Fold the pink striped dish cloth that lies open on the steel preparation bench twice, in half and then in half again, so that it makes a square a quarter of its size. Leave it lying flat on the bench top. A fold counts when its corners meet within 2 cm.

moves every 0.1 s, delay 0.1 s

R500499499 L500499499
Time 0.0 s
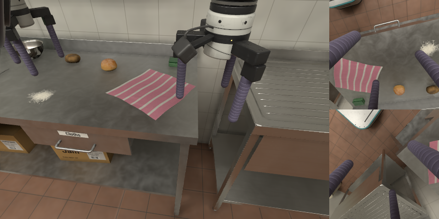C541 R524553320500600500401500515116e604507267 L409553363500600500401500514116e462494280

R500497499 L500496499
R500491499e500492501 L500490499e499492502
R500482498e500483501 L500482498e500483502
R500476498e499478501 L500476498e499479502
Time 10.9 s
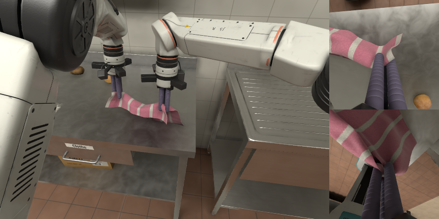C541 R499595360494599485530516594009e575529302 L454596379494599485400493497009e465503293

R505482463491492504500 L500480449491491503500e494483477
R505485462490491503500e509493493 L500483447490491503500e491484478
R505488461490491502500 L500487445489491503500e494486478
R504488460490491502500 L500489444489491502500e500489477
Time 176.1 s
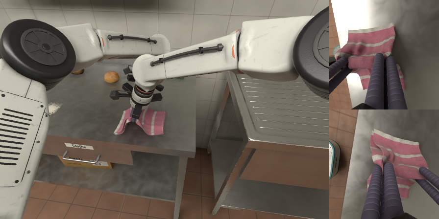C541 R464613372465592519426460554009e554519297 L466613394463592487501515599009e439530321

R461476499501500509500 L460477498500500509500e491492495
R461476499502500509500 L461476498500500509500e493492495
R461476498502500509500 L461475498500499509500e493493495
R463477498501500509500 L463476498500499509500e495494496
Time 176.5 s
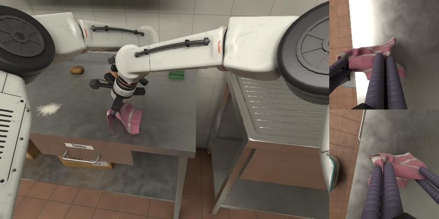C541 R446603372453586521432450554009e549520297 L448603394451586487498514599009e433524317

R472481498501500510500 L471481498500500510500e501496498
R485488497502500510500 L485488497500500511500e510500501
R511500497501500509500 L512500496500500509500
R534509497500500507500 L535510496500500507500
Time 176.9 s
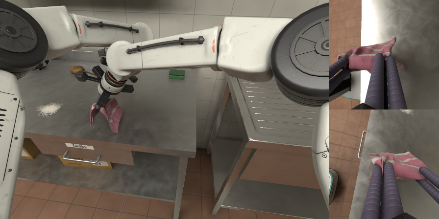C541 R441599371443579522439441553009e553521298 L443599393440579487496514599009e438522317

R546513497500500505500 L545513496500500505500
R548514496500500503500 L547513496501500503500
R545515494e542508501 L545514496e533520508
R542516495500500500500 L543516496e531523508
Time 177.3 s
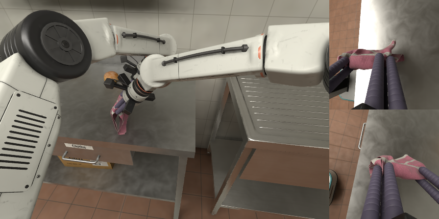C541 R460605370438575523443437553009e571521298 L461605392436575487495513599009e453528319

R540520496 L539520496e531524507
R537523496 L536523496500501500500e528526507
R531524497 L531524497
R527525497499499500500 L526524498
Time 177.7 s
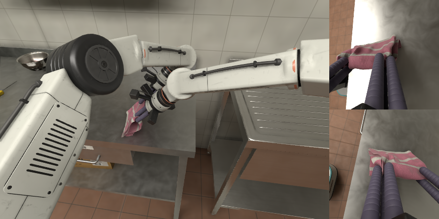C541 R476615368438575523443437553009e585525297 L478615391435575487496514599009e465537321

R522524497 L522524498
R519521498 L519522498
R517517497 L516516498501500500500
R514511497 L514511498
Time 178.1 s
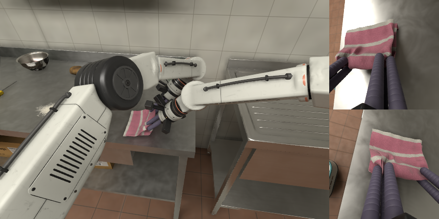C541 R485625367437575521443437553009e592531297 L487625390435575487496513599009e472546322

R508505498 L508505498
hold
R499499499
hold
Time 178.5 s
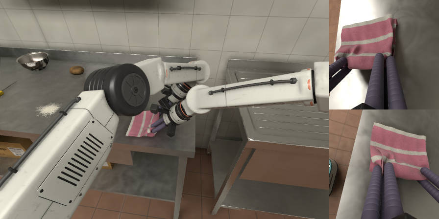C541 R488626367438575521443437553008e594532297 L489626390435575488496513599009e474548322

hold
hold
R499499499
R498499499 L498500499
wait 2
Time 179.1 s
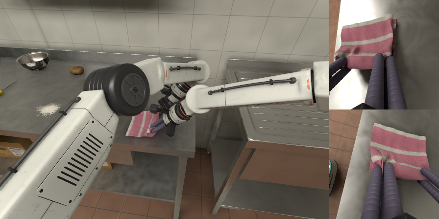C541 R487626367438575521443437553008e593532297 L489627390435575488496513599009e474548322

hold
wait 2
Le495509504
Le491512507
Le491513507
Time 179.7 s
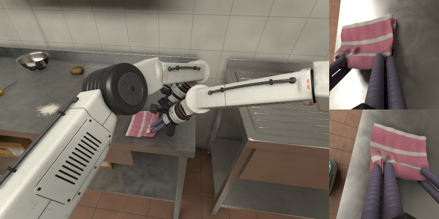C541 R487626367438575522443437553008e593532297 L489626390436575488496513599009e471550324

Le493512506
Le494512505
Le494513505
Le494514505
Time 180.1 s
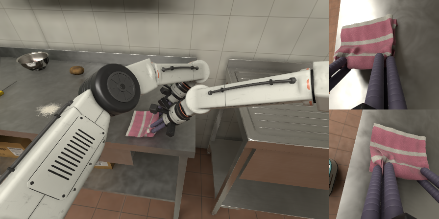C541 R487626367438575521443437553008e593532297 L489626390436575488496513599009e467553326

Le494515505
Le495514504
Le496515504
hold
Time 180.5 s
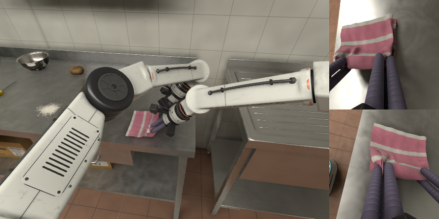C541 R487626367438575521443437553008e593532297 L489626390436576488496513599009e464557328

Re504510504 Le500510502
Re508515505
Re509516504 L499499499
Re509518504
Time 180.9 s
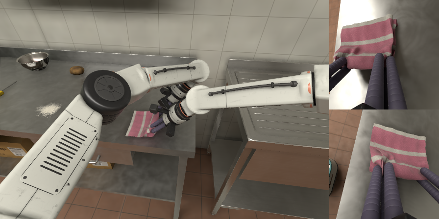C541 R487627367438575521443438553008e596535298 L489627390435575488496513599008e463558328

Re509518504
Re509519505
Re509519504
Re508520504
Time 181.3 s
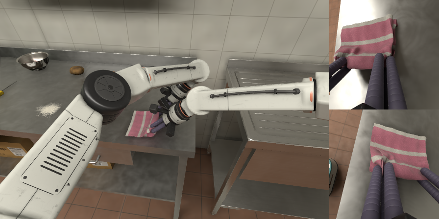C541 R487626367438575522443437553008e600542299 L489627390435575488496513599008e463558328

Re508522504
Re508522504
Re507523504
Re507522503
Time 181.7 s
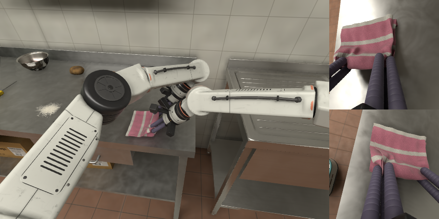C541 R487626367438575521443438553008e604550300 L489627390435575488496513599008e463558328

Re507525503
Re506525503
Re504524503
Re504523502
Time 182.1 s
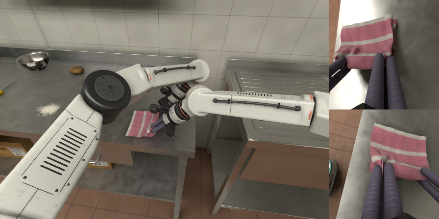C541 R487626367438575521443438553008e607559300 L489627390435575488496513599008e463558328

Re503524502
Re503527502
Re501526502
Re501524501
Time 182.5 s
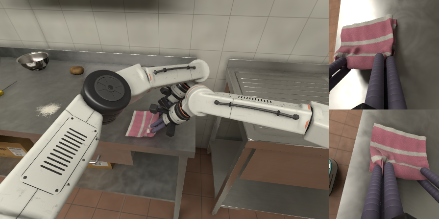C541 R487626367438575521443437553008e609569301 L489626390435575488496513599008e463558328

R499498499e499524502 L498498499
R497490500500500499500e497509502 L497489499500500499500
R495482500500500497500e492494505 L495481498500500497500
R491474499500500496500 L491474498500500496500e487488501
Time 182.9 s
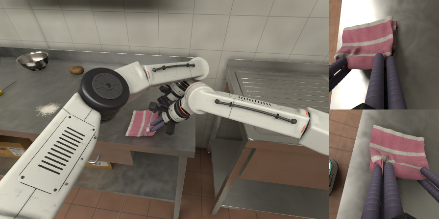C541 R486623367439576521442439553008e608573301 L488623390437576488496513599008e460555328

R489469499500500495500 L489470498499500495500e485486500
R487469500500501494500 L488469498499500495500e485484498
R486468501500501494500 L486467499499499495500e484484497
R484469500500500494500 L484468499499499494500
